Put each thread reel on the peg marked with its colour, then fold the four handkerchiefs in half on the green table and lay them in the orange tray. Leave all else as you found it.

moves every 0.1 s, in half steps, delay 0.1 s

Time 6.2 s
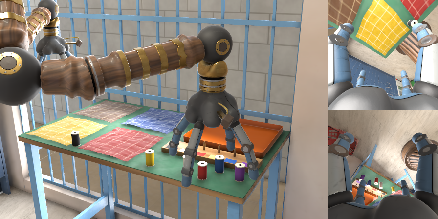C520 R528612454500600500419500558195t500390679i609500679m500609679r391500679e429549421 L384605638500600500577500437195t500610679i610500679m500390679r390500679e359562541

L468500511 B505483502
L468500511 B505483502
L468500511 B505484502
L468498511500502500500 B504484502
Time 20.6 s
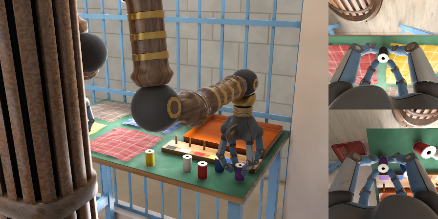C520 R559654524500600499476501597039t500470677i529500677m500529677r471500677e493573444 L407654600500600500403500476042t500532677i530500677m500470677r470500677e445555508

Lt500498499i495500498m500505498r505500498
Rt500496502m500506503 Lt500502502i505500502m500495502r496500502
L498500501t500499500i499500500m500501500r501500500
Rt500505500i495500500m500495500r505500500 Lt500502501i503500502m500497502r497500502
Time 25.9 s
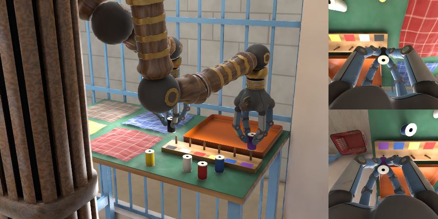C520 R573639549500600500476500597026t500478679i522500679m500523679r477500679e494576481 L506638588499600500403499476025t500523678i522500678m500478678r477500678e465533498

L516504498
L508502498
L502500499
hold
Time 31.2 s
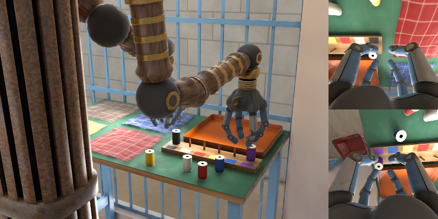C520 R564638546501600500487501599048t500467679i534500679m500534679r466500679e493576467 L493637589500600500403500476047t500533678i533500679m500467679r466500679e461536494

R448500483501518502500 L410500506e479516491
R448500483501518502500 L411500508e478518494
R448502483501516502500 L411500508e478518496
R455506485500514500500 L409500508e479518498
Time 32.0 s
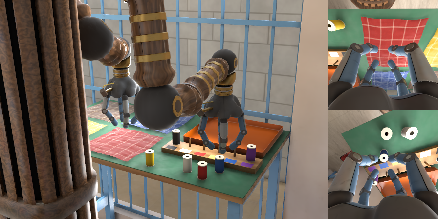C520 R545643539500600500510500599048t500467679i534500679m500534679r466500679e494574448 L451637593500600500403500476047t500533678i533500679m500467679r466500679e454541492

R496532499 L411500508e493512512
R498532499 L409498508e512500522
R498530499 L413498507e514502527
R498528499 L425500506e497514519
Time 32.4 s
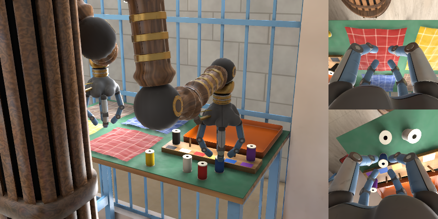C520 R544649539500600499510501599048t500467679i534500679m500534679r466500679e494574448 L434637594500600500403500476047t500533678i533500679m500467679r466500679e455543496

R498522499 L437500505
R498514501 L449500503
R498508501 L466500503
R498504499 L482500501
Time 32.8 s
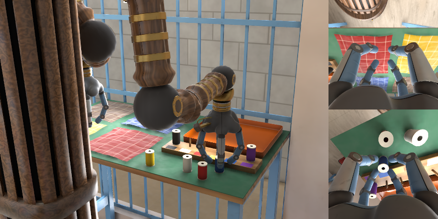C520 R544654539500600500510500599048t500467679i534500679m500534679r466500679e494574449 L422637596500600500403500476047t500533678i533500679m500467679r466500679e453546499

hold
hold
Rt500505500i495500500m500494500r506500500
hold
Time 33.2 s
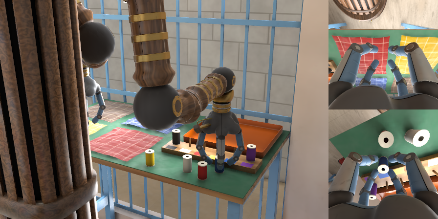C520 R544655539500600500510500599047t500467679i534500679m500534679r466500679e494574448 L420637596500600500403500476047t500533678i533500679m500467679r466500679e452546499

Rt500505500i495500500m500494500r506500500
Rt500505500i495500500m500494499r506500499
Rt500505500i495500500m500494500r506500500
Rt500505500i495500500m500494500r506500500
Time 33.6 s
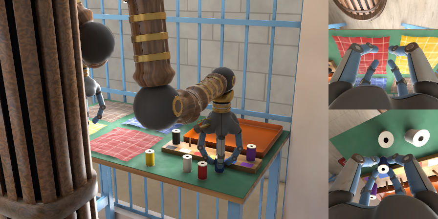C520 R544655539500600500510500599032t500474679i527500679m500526679r474500679e494574448 L420637596500600500403500476047t500533678i533500679m500467679r466500679e452546499

Rt500505500i495500500m500495500r506500500
Rt500500499i498500499m500499499r501500499
Rt500505497i493500496m500492496r508500496
Rt500510495i487500493m500485492r514500492
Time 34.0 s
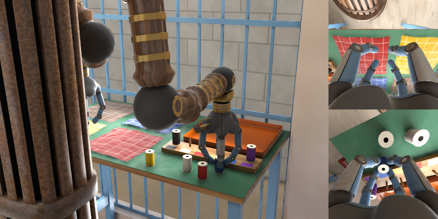C520 R544654539500600500510500599028t500476679i524500679m500524680r477500680e494574448 L420637596500600500403500476047t500533678i533500679m500467679r466500679e452546499

Rt500513494i482500491m500481490r519500490
hold
hold
hold
R498492499
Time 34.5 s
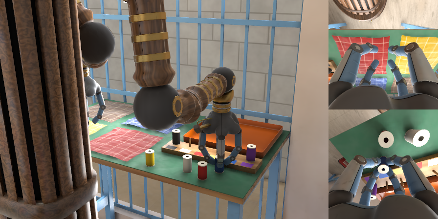C520 R544655539500600500510500599025t500477679i523500678m500522679r478500679e494574448 L420637596500600500403500476047t500533678i533500679m500467679r466500679e452546499

R498484499
R498478499
R498470501
R498462501
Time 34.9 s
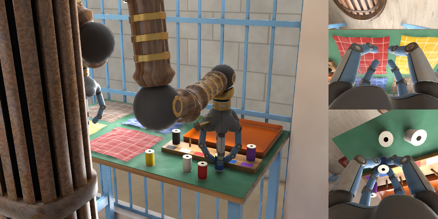C520 R544651539500600500510500599025t500477679i523500678m500522679r478500679e494574448 L420637596500600500403500476047t500533678i533500679m500467679r466500679e452546499

R498456499
R498454499
R498456501
R502462506500498500500
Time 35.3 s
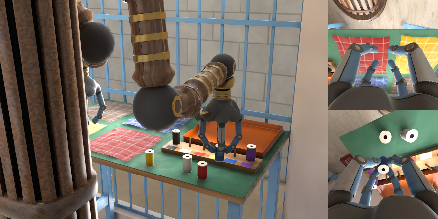C520 R544640539500600500510500599025t500477679i523500678m500522679r478500679e494574448 L420637596500600500403500476047t500533678i533500679m500467679r466500679e452546499

R508468512500494500500
R515474519500490500500
R521480523498486501500
R527488532499482498500
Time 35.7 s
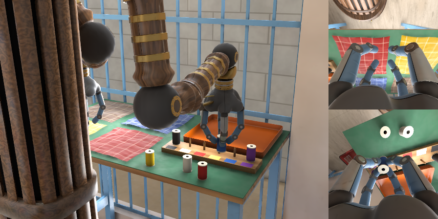C520 R548635543499600500503500600025t500477679i523500678m500522679r478500679e494575455 L420637596500600500403500476047t500533678i533500679m500467679r466500679e452546499

R531494537499478498500
R531498539500478500500
R531498539500478500500
R527496532499482498500
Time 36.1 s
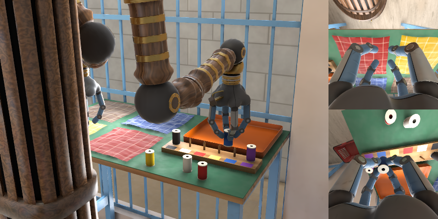C520 R555634551499600500488500599025t500477679i523500678m500522679r478500679e493576470 L420637596500600500403500476047t500533678i533500679m500467679r466500679e452546499

R522498527501486498500
R515504519501488498500
R509508512499492498500
R506510507499496498500
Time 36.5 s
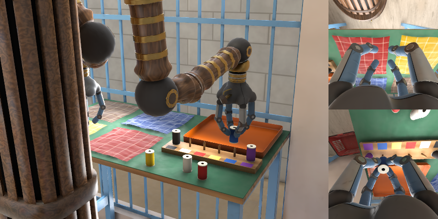C520 R560635556499600500477500597025t500477679i523500678m500522679r478500679e493576478 L420637596500600500403500476047t500533678i533500679m500467679r466500679e452546499

R501512502
R496512499
R496510499m499482490
hold
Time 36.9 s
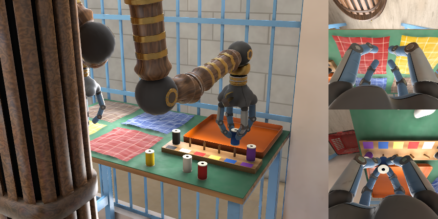C520 R560638557500600500476500597025t500477679i523500678m500522679r478500679e493576478 L421637596500600500403500476047t500533678i533500679m500467679r466500679e452546499

hold
hold
R498502499
R498504499
R498506499
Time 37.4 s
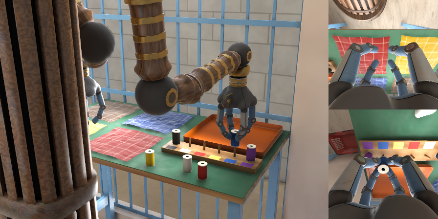C520 R560639557500600500476500597025t500477679i523500678m500522679r478500679e493576478 L420637596500600500403500476047t500533678i533500679m500467679r466500679e452546499

R498508501
R498508501
R498508499
R498510499
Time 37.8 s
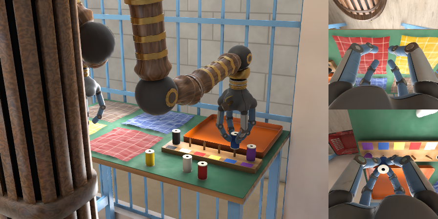C520 R560641557500600500476500597025t500477679i523500678m500522679r478500679e493576478 L420637596500600500403500476047t500533678i533500679m500467679r466500679e452546499

R496510499
R496510499
R498512499
R498514501
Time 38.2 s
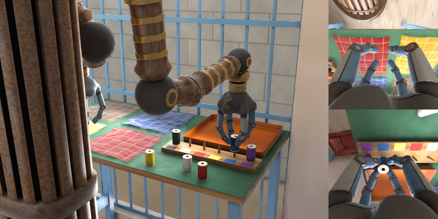C520 R560644557500600500476500597025t500477679i523500678m500522679r478500679e493576477 L420637596500600500403500476047t500533678i533500679m500467679r466500679e452546499

R498516501
R498516499
R498516499
R498512499
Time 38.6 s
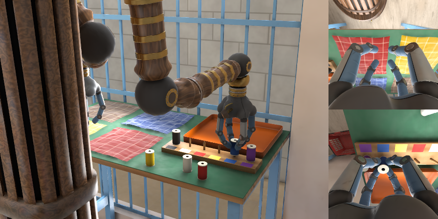C520 R560649557500600500476500597025t500477679i523500678m500522679r478500679e493576478 L420637596500600500403500476047t500533678i533500679m500467679r466500679e452546499

R498508499
hold
hold
hold
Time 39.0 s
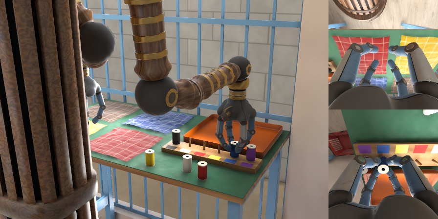C520 R560650557500600500476500597028t500476679i524500679m500523679r477500679e493576477 L420637596500600500403500476047t500533678i533500679m500467679r466500679e452546499

Rt500506497i491500496m499491496r509500496
Rt500499500i499500500m500499500r501500500
Ri501500500m500501500r499500500
Rt500499500i501500500m500501500r499500500
Rt500498499i502500499m500502499r498500499
Rt500497499i503500499m500503499r497500499
Rt500492500i509500500m500510500r490500500
hold
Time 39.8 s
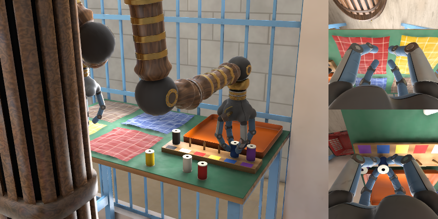C520 R560650557500600500476500597036t500472678i528500678m500527678r473500679e493576477 L421637596500600500403500476047t500533678i533500679m500467679r466500679e452546499

hold
Rt500498500i502500500m500502500
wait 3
R498492501
R496484501
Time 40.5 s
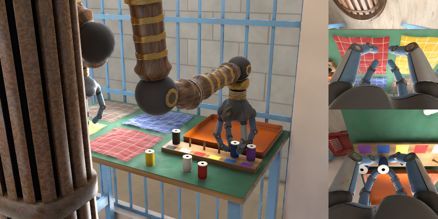C520 R560650557500600500476500597048t500466679i534500679m500534679r466500679e493576478 L420637596500600500403500476047t500533678i533500679m500467679r466500679e452546499

R496474499
R498468499
R498464499
R495464497
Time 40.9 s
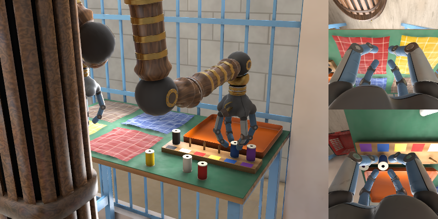C520 R560643557500600500476500597048t500466679i534500679m500534679r466500679e493576477 L420637596500600500403500476047t500533678i533500679m500467679r466500679e452546499

R492470494500502500500
R484478488500504500500
R475488478500504500500
R467494472500506500500
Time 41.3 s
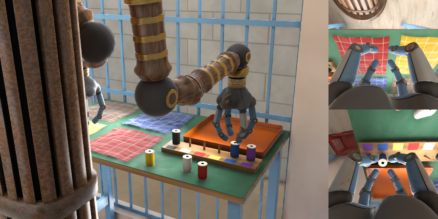C520 R557638554500600500478500598048t500466679i534500679m500534679r466500679e493576472 L420637596500600500403500476047t500533678i533500679m500467679r466500679e452546499

R460498465500510500500e508498438
R454500459500510500500
R451500455501510502500
R451500455501512502500
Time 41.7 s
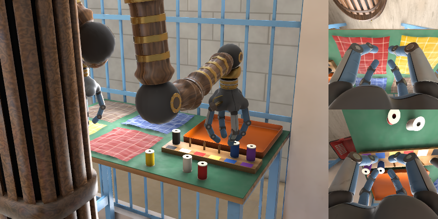C520 R549638547501600500485500599048t500466679i534500679m500534679r466500679e495575456 L420637596500600500403500476047t500533678i533500679m500467679r466500679e452546499

R451500457501512502500
R451502457501512502500
R451502457499510502500
R451500457498510501500
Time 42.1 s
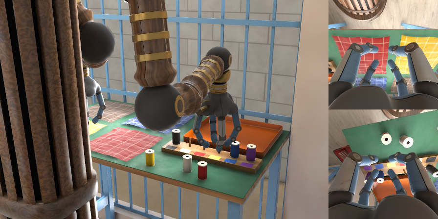C520 R539639537500600500494500600048t500466679i534500679m500534679r466500679e495572441 L420637596500600500403500476047t500533678i533500679m500467679r466500679e452546499

R457506464500510500500
R465512470501508502500
R473516478501506502500
R481522484e503492481
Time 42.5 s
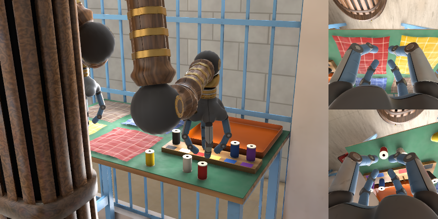C520 R530641529500600500501500600048t500466679i534500679m500534679r466500679e493570431 L420637596500600500403500476047t500533678i533500679m500467679r466500679e452546499

R489530491e506496490
R497532497
R498532499
R498530501
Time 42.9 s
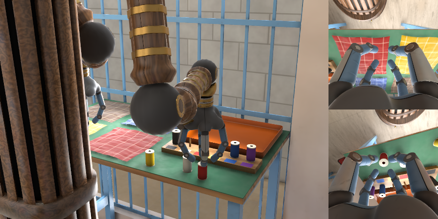C520 R529648528500600500502500600048t500466679i534500679m500534679r466500679e494569430 L420637596500600500403500476047t500533678i533500679m500467679r466500679e452546499

R498526499
R498522499
R498516499
R498510501
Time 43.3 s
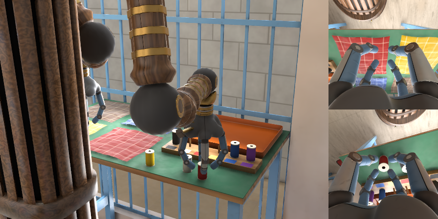C520 R529654528500600500502500600048t500466679i534500679m500534679r466500679e494569431 L420637596500600500403500476047t500533678i533500679m500467679r466500679e452546499

hold
hold
Rt500502500i498500500m500497500r504500499
Rt500505500i496500500m500495500r506500499
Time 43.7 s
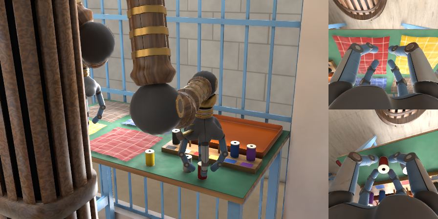C520 R529655528500600500502500600045t500468679i533500679m500532679r468500679e494569431 L420637596500600500403500476047t500533678i533500679m500467679r466500679e452546499

Ri496500500r506500500
Rt500505500i496500500m500495500r504500500
Rt500505500i496500500m500495500r505500500
Rt500505500i496500500m500495500r505500500
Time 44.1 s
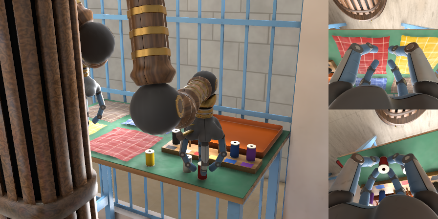C520 R529655528500600500502500600034t500473679i529500679m500527679r473500679e494569431 L420637596500600500403500476047t500533678i533500679m500467679r466500679e452546499

Rt500505500i495500500m500495500r505500500
Rt500505500i495500500m500495500r505500500
Rt500499500i495500500m500499500r505500500
Rt500502498i497500498m500495497r504500498
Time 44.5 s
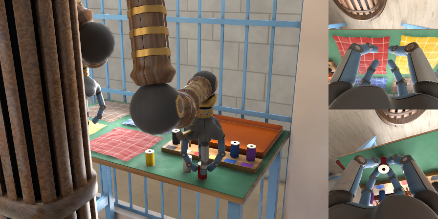C520 R529654528500600500502500600029t500476679i525500680m500524680r477500680e494569431 L420637596500600500403500476047t500533678i533500679m500467679r466500679e452546499

Rt500508496i491500495m500488494r510500494
Rt500513494i484500491m500483491r516500491
Rt500513494i483500491m500482491r517500491
Rm500482490
hold
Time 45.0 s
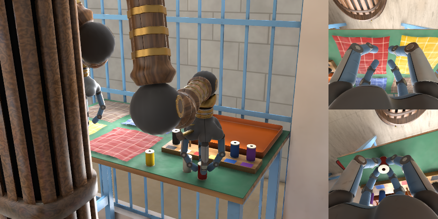C520 R529655528500600500502500600025t500478678i524500678m500523679r479500678e494569431 L421637596500600500403500476047t500533678i533500679m500467679r466500679e452546499

Rr516500491
Rm500482491
hold
R498492499
R498484499
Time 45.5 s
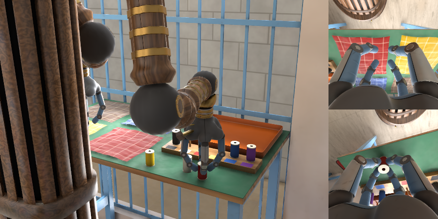C520 R529654528500600500502500600025t500478678i524500678m500523679r479500678e494569431 L420637596500600500403500476047t500533678i533500679m500467679r466500679e452546499

R498478499
R498472501
R496462501
R496456499
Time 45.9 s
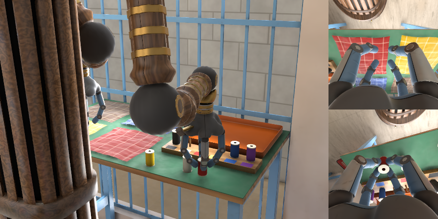C520 R529649528500600500502500600025t500478678i524500678m500523679r479500678e494569430 L420637596500600500403500476047t500533678i533500679m500467679r466500679e452546499

R498454499
R499456502
R499462511
R501468520498498501500
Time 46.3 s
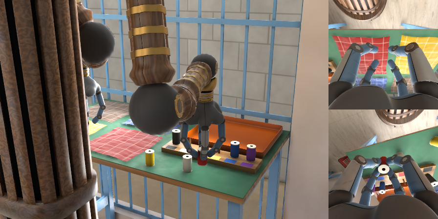C520 R529638529500600500502500600025t500478678i524500678m500523679r479500678e493569430 L420637596500600500403500476047t500533678i533500679m500467679r466500679e452546499

R502474531498494501500
R503482543500492500500
R506490552499492498500
R507494562499490498500
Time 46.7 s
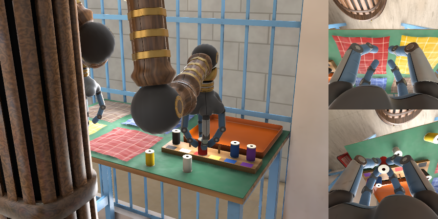C520 R530635536500600500497500600025t500478678i524500678m500523679r479500678e494573441 L420637596500600500403500476047t500533678i533500679m500467679r466500679e452546499

R506498567500488500500
R507498564500488500500
R507496564499490498500
R505496565501490498500
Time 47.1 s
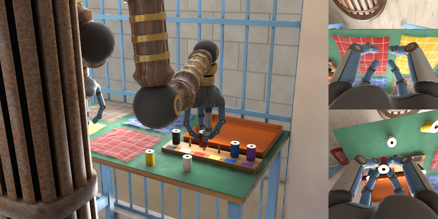C520 R532634551499600499488501599025t500478678i524500678m500523679r479500678e493576458 L420637596500600500403500476047t500533678i533500679m500467679r466500679e452546499

R507496564502488499500
R507496564502488499500
R507498556501490498500
R506500544499494498500
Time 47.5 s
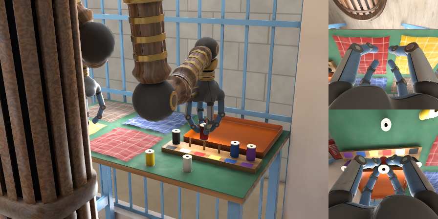C520 R534634565499600500480500598025t500478678i524500678m500523679r479500678e491576473 L420637596500600500403500476047t500533678i533500679m500467679r466500679e452546499

R503504532500496500500
R500508523502496499500
R499512511
R498512501
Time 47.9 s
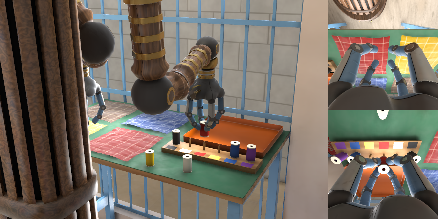C520 R535636572499600500476500597025t500478678i524500678m500523679r479500678e491576479 L420637596500600500403500476047t500533678i533500679m500467679r466500679e452546499

R498512499
R498510499
hold
R498500499
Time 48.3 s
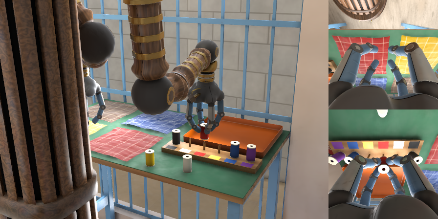C520 R535638572500600500476500597025t500478678i524500678m500523679r479500678e491576478 L420637596500600500403500476047t500533678i533500679m500467679r466500679e452546499

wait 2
R498500499
R498504499
R498508499
R498508499
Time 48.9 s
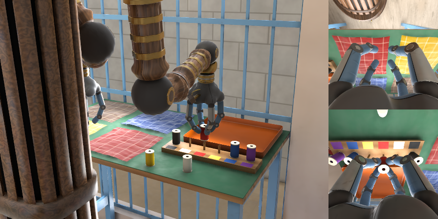C520 R535639572500600500476500597025t500478678i524500678m500523679r479500678e491576478 L420637596500600500403500476047t500533678i533500679m500467679r466500679e452546499

R498508499
R498510501
R498510501
R498508499
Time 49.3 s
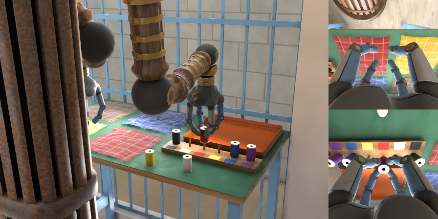C520 R535642572500600500476500597025t500478678i524500678m500523679r479500678e491576478 L420637596500600500403500476047t500533678i533500679m500467679r466500679e452546499

R498510499
R498514499
R498514499
R498516499
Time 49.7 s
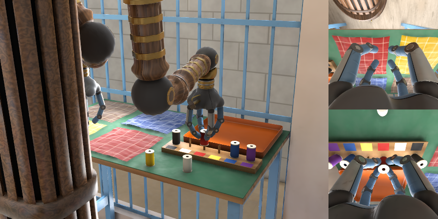C520 R535645572500600500476500597025t500478678i524500678m500523679r479500678e491576478 L420637596500600500403500476047t500533678i533500679m500467679r466500679e452546499

R498516499
R498516501
R498512501
R498508499
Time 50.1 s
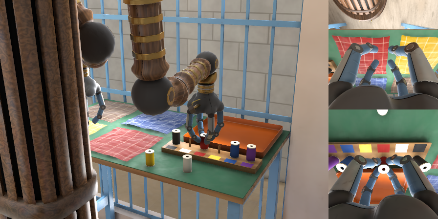C520 R535649572500600500476500597025t500478678i524500678m500523679r479500678e491576478 L420637596500600500403500476047t500533678i533500679m500467679r466500679e452546499

R498504499
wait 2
Rt500506497i491500496m500491496r508500496
Rt500499500i499500500m500499500r501500500
Ri501500500m500501500r499500500
Rt500499500i502500500m500502500r499500500
Rt500498499i502500499m500502499r498500499
